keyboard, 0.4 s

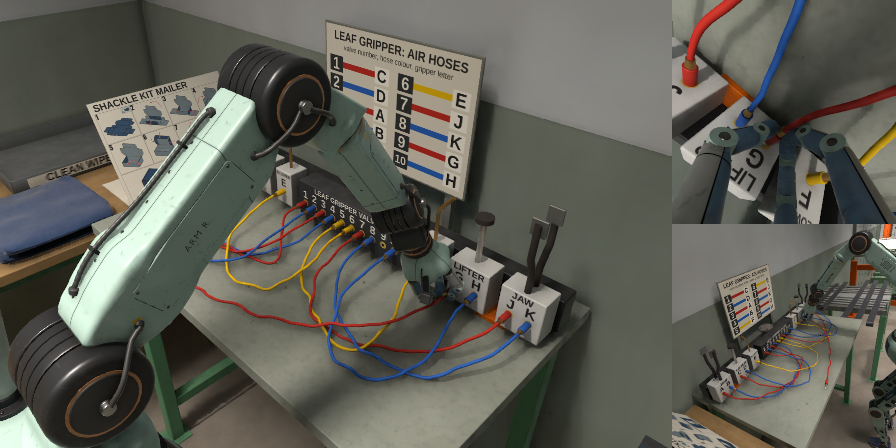R 207 698 829, 43 88 20, -75 22 62, 4, tips 0 -16 146, 2 5 143, -4 7 143. Base. Camera 752, 0 54 84, 100 0 0

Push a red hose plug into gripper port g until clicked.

> d1 w1 z27 middle -1 1 1
